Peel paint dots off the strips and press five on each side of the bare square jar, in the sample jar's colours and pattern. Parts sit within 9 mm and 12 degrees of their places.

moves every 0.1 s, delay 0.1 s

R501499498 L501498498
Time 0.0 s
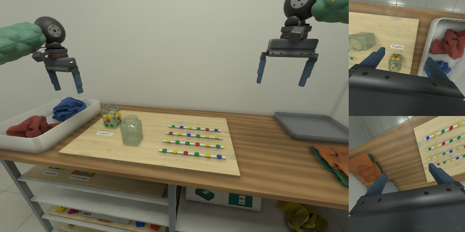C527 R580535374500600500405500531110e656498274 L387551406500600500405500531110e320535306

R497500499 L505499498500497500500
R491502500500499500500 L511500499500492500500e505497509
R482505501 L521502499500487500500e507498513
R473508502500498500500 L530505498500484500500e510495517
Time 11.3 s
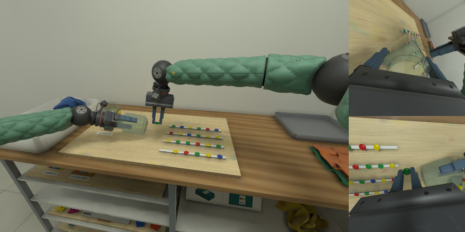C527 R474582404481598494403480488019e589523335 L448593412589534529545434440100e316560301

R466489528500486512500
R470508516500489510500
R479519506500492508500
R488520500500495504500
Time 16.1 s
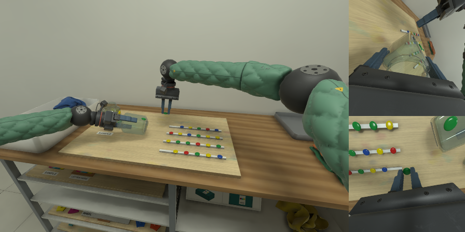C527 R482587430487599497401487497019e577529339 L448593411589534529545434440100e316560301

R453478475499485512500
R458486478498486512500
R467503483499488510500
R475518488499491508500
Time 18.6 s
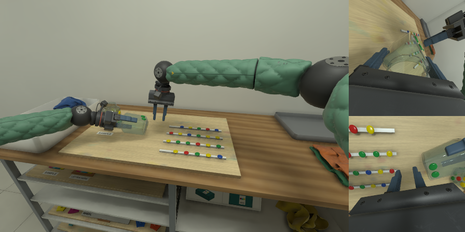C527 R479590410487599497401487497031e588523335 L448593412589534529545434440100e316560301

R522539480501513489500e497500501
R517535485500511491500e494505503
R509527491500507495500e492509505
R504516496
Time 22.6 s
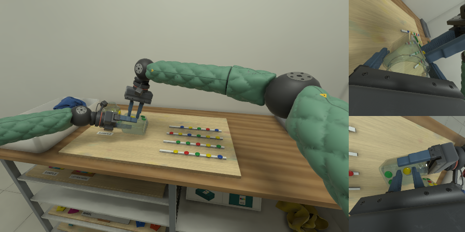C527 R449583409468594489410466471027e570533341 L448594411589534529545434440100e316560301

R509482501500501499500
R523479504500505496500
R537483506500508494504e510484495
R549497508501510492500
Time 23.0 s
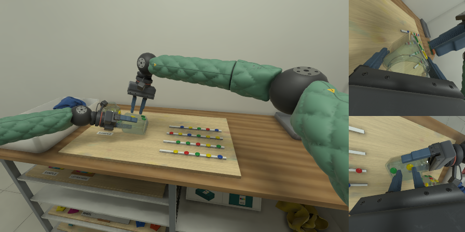C527 R455577410471595490408469475027e572530340 L448593411589534529545434440100e316560301

R554510508501511491500
R557519508501512490500
R557521507501512490500
R555521505501512490500e519499495
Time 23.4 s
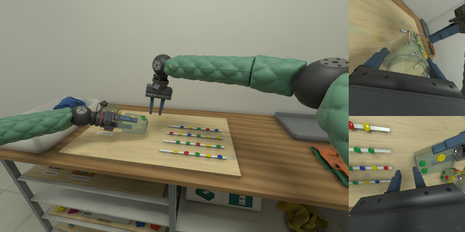C527 R476582414482598495402481490031e584524336 L448593411589534529545434440100e316560301

R555524505501512490500e518500495
R549530504501512491500e513505498
R542538504501512491500e507510501
R529543502501511491500
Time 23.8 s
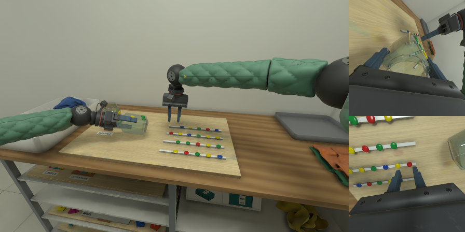C527 R497594416494600499400495507031e594523333 L448593411589534529545434440100e316560301

R517543501501509492500
R507532499500505495500
R502519499500502498500
R500507498
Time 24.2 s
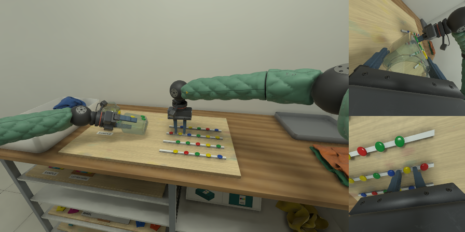C527 R503610417504600499402504517031e595527334 L448593411589534529545434440100e316560301

hold
R501500498
hold
R501500498500500500468
hold
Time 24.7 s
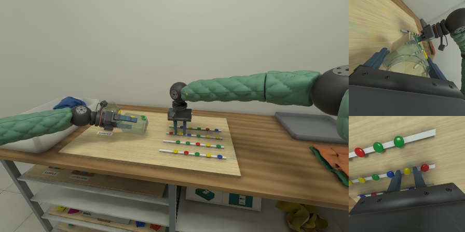C527 R503611417503600500402503518028e595528334 L448593412589534529545434440100e316560301

hold
hold
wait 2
R500490499500499500500
R497478499500498501500
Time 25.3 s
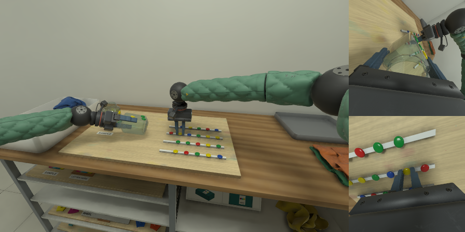C527 R503611417503600500402503518019e595528334 L448593412589534529545434440100e316560301

R487463499500495504500e489493502
R474456498499491507500e485495503
R461457499499489509500e477501507
R453463499499488510500e471507510
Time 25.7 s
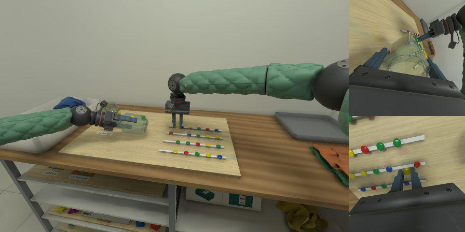C527 R496596417497600499400497509019e591524334 L448593411589534529545434440100e315560301

R450467499499488510500e466508511
R448468499499488510500e463509511
R447469498500488510500e460510511
R447472497500488510500e458512511
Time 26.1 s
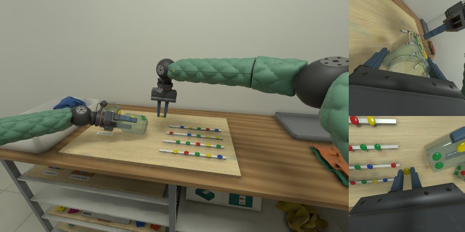C527 R475583417484599495402483492019e580525337 L448593411589534529545434440100e316560301

R445478496499488510500e456516510
R447487495499488510500e456519510
R458503494500490508500
R471515494500493506500
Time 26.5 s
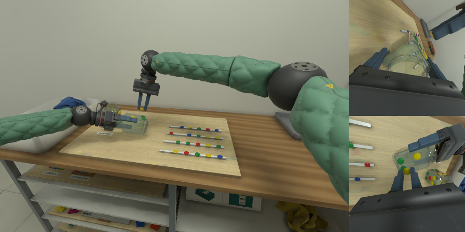C527 R453576416472595490408470476019e566529340 L448593411589534529545434440100e316560301

R484517495500496504500
R493512497
R499506498
hold
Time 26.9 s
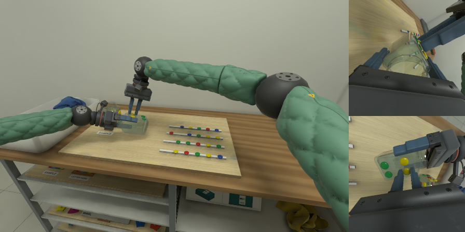C527 R447582415468594489410466471019e564534341 L448593411589534529545434440100e316560301

hold
hold
R501500498500500500510
R501500498500500500508
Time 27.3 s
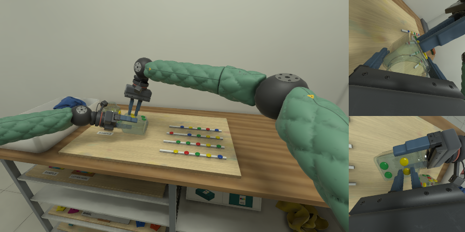C527 R447583415468594489410466471019e564534342 L448594411589535529545434440100e316560301

hold
hold
R502494499
R506486500500501499500
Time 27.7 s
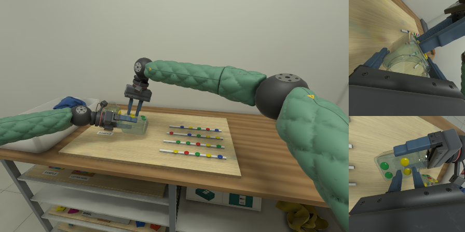C527 R447583415468594489411466471027e564534342 L448593411589534529545434440100e316560301

R518480503500504497500
R533481505501508494500
R546492505501511491504
R554507505501513489500e520489495
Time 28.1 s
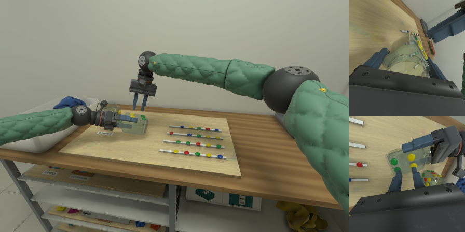C527 R456577417473596491407472478027e568529340 L448593411589534529545434440100e316560301

R555522505501514489500e521495496
R552531503501515489500e519500497
R547538501501515488500
R541543500501514488500
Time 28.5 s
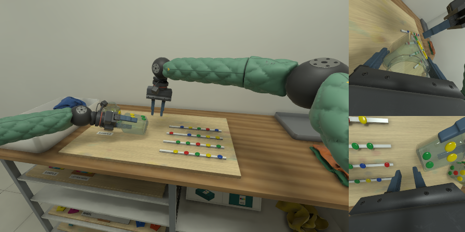C527 R479589419489599497401489500031e581524337 L448593411589534529545434440100e316560301

R535545499501513489500
R530545498501512490500
R521536499501509493500
R511525499501505496500e492512505
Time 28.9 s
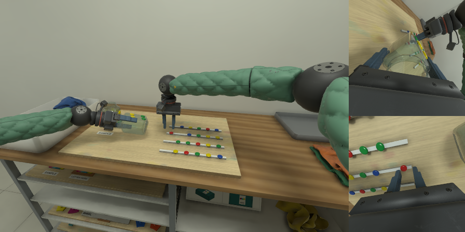C527 R491607419502600499401502516031e585528337 L448593411589534529545434440100e316560301

R504513499e491508504
hold
hold
hold
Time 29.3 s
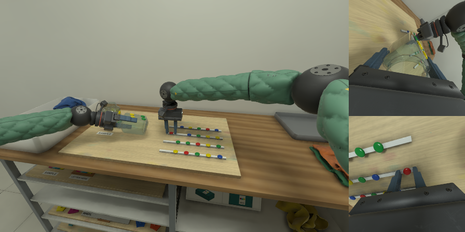C527 R492611419503600500402503518031e584528337 L448593412589534529545434440100e316560301

R500500498500500500469
hold
hold
hold
hold
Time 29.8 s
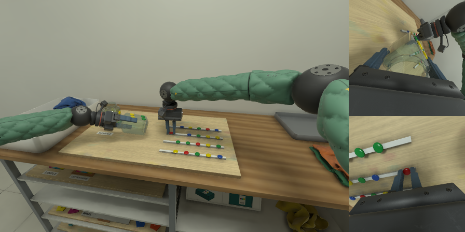C527 R492611419503600500402503518019e585528337 L448593412589534529545434440100e316560301

hold
R501493499
R500485499499502500500
R498476498498507502500
R496471497497512503500
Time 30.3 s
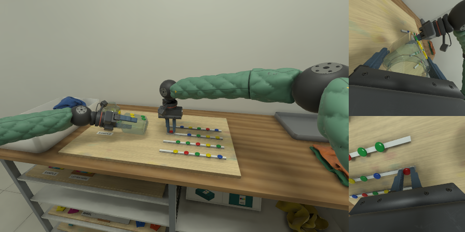C527 R492606419503600498402503522019e584526337 L448593411589534529545434440100e316560301

R494467497496516504500
R490467497496518504500
R485468496496518505500
R480470496496518505500
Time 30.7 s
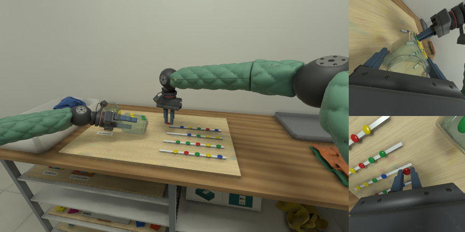C527 R488595418497600493409500541019e584523336 L448593411589534529545434440100e316560301

R476473496496518505500e479497503
R472476495496518504500
R471479495496518504500
R471480495496517505500
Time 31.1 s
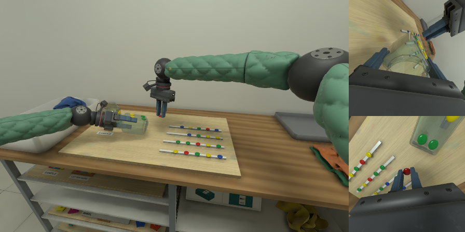C527 R478585417489599489422498563019e579519336 L448593411589534529545434440100e316560301

R470481495496518505500
R469482495496518505500
R470487494496518505500
R472492494496518504500
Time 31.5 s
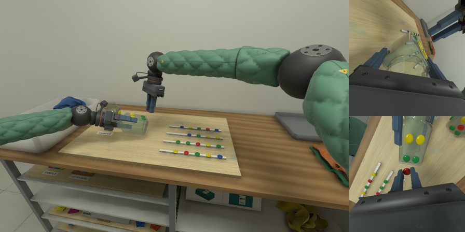C527 R465578416479597488441498581019e572518336 L448593411589534529545434440100e316560301

R476500494496518504500e483507504
R480507495496517505500e487508504
R486513496497514504500e491512505
R490515496498510503500e492515506
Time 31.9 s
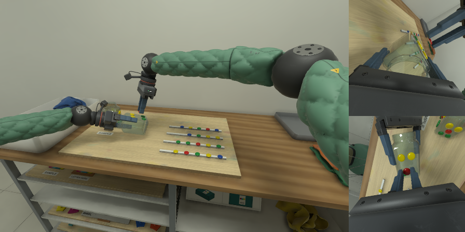C527 R456580414471595488463500593019e569518337 L448593411589534529545434440100e316560301

R493513496
R496509497
R499504498
hold
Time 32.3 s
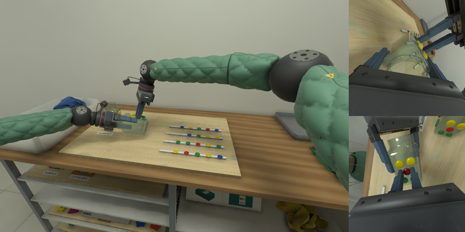C527 R453585413468594489469501595019e568521338 L448594411589535529545434440100e316560301

hold
R501500498500500500510
R500500498500500500508
hold
hold
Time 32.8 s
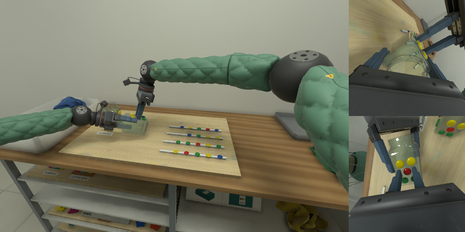C527 R453585413468594489469501595029e569521338 L448594412589535529545434440100e316560301

R502495499
R505488500
R511481500501496499500
R518477499503489497500
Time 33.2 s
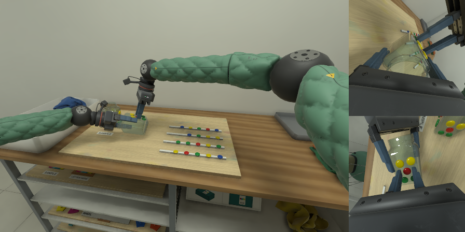C527 R454583413468594489469501595027e569519337 L448593411589534529545434440100e316560301

R526483496504484496504 L501497498506502502500
R532493493505481496500 L501497498516506505500
R537504490505481495500e516502498 L501497498528511509500
R539510488505480495500e518503498 L501497498539515512500
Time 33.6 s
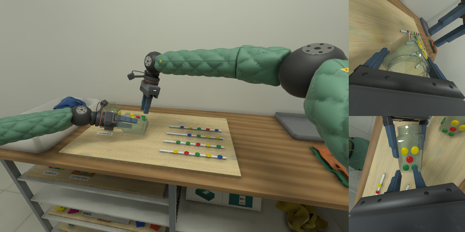C527 R463578412475596488451498587031e574517336 L448593411589534529545441432100e316560301

R540513486504480495500e521505498 L500497498545517514500
R538515485504481495500e521507498 L500498498547518515500
R537515485504481495500e521506497 L500497499548518516500
R537516485504481495500e522507496 L500497499548518515500
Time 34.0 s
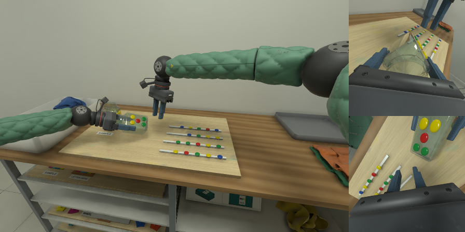C527 R480584407486598489426497568031e588516333 L448593411589534529528508404100e316560301

R537518485505480495500e521507497 L501497498544517514500
R534522486505480495500e520510497 L501498498536514511500
R528527488504480495500e513512500 L501497499524509507500
R522532491504481495500 L500497499511504503500
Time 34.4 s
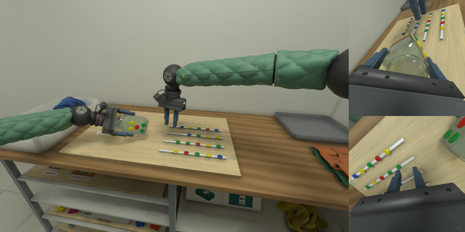C527 R493591402494600493412498547031e597517330 L448593411590534529503559419100e316561301

R515534494504482495500
R509530497504484496500
R505525498503488497500 L501497498500500500500
R503519499502493499500 L501497498
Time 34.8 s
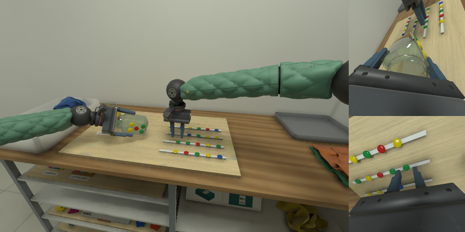C527 R500605400502600498403503523031e601521330 L448593411590534529499566425100e315561301

R501510499
R500503499500500500500
hold
hold
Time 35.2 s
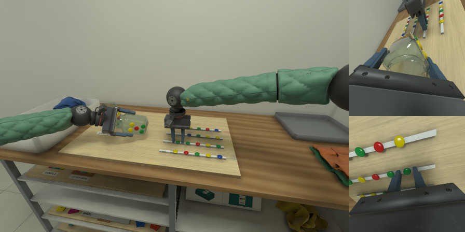C527 R500611400503600499402503517031e601524331 L448593411589534529499566425100e315560301

hold
hold
L500497499
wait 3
R500500498500500500469
hold
hold
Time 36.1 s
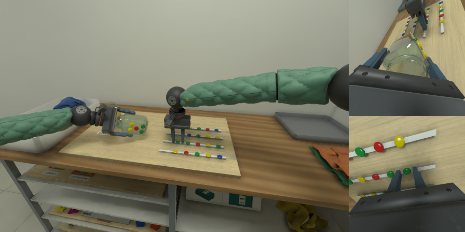C527 R500611400503600499402504517031e601524331 L448593412589534529499566425100e315561301

hold
hold
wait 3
R499490500
R496479501500499502500e493495501
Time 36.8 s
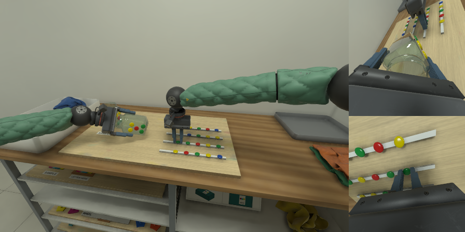C527 R500610400504600499402504517019e601524331 L448593412589534529499566425100e315560301

R487464505500494505500
R478456510499489509500
R469454514499486511500
R464456516499485512500
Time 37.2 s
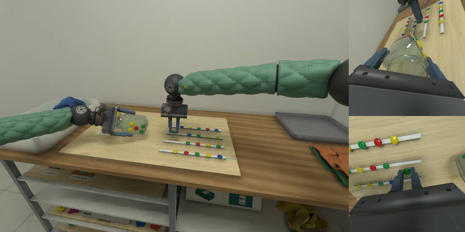C527 R492594404493600498400493504019e598522332 L448593412589534529499566425100e315561301

R458460516499485513500
R454465515499485513500e464516515 L500497498
R450478512499485513500e460521516
R451490509499486512500e459525516
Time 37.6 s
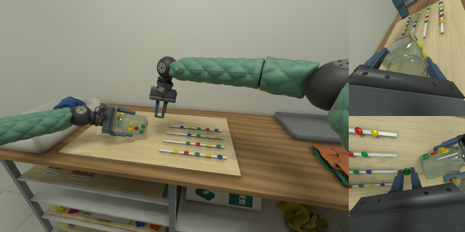C527 R476581410479598493403478486019e590525335 L448593411589534529499566425100e315560301

R460506504499488510500
R473517500500492507500
R486517498501496504500
R494512497
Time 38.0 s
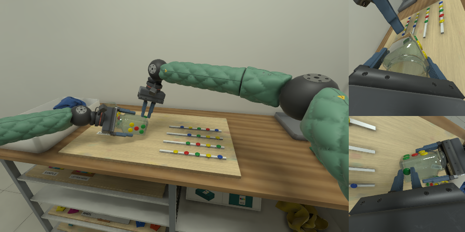C527 R461585412468594488410466472019e580534339 L448593411589534529499566425100e316560301

R498505497500500501500
hold
R500500498
hold
R500500498500500500510
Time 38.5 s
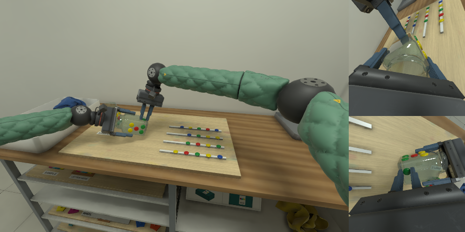C527 R460587412467594488411465472019e579536340 L448594411589535529498566425100e316560301

R500500498500500500508
hold
hold
R501499498
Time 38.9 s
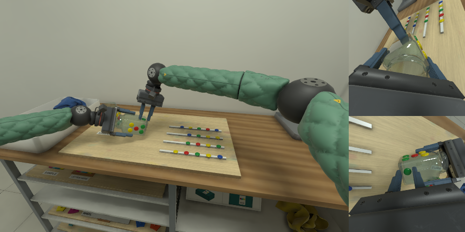C527 R460587412467594488411465472027e579536340 L448593411589535529498566425100e316561301

R504493498
R510487498500501499500
R525489496500505495500
R540498492501510492504
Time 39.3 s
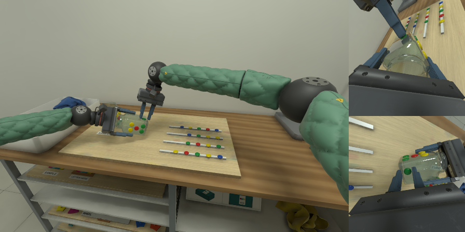C527 R463585411468594489410466473027e582534339 L448593411590534529499566425100e316560301

R551509488501513490500e529486490
R555516486501514489500e531486488
R555522484501514488500e529488488
R554524483501514488500
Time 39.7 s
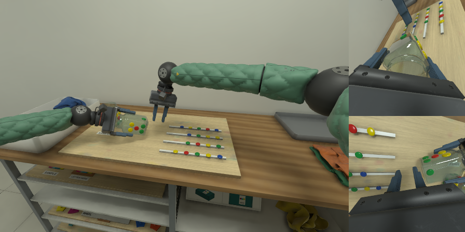C527 R483590407481598495403480490031e598526333 L448593411589534529499566425100e315560301

R551526482501514488500
R551528482501514488500
R546529484501513489500e515496492
R538529487501511491500
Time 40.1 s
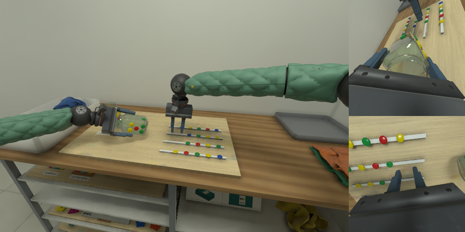C527 R504602400496600499400497509031e609523328 L448593411589534529499566425100e315561301

R522523492500507494500
R509518496500503497500
R501508498
R500502498
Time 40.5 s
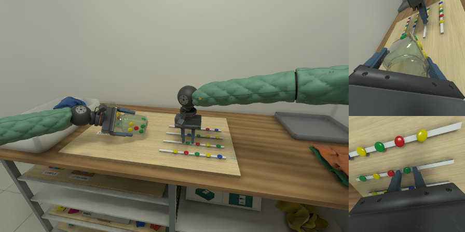C527 R511610398503600499402503517031e610523327 L448593411589534529499566425100e315561301

hold
hold
R500500498500500500469
hold
R501500499
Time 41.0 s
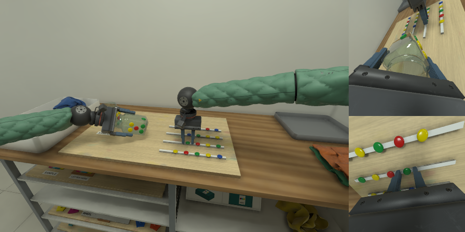C527 R511610398503600500402503518024e610523327 L448593411589534529499566425100e315561301

hold
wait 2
R500490499500499500500
R497478500500498501500
R486464505500495504500
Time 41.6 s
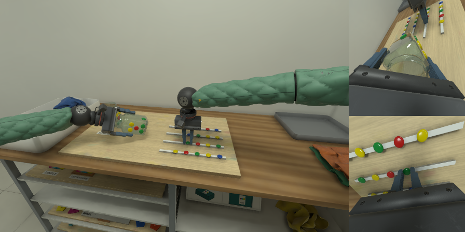C527 R511610398503600499402504517019e610523327 L448593412589534529499566425100e315561301

R474459511499491507500e483500508
R461461517499489509500e472505514
R454467521499488510500e465511518
R451473522499488510500e460517520
